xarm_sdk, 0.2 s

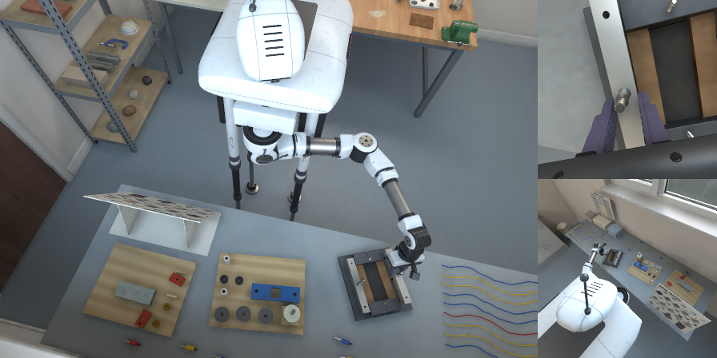R 498 573 90, 20 9 -97, 40 -92 0, 26. Base. Camera 888 141 1284, -48 -8 -87, -22 98 3
arm.set_servo_cartesian([497.7, 573.5, 90.4, 179.9, -12.8, 23.5])
arm.set_gripper_position(198)
base.move(0.0, 0.0, 0.0)

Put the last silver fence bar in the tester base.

arm.set_servo_cartesian([497.5, 573.4, 72.2, 180.3, -12.8, 23.4])
arm.set_gripper_position(0)
base.move(0.0, -0.1, 0.0)
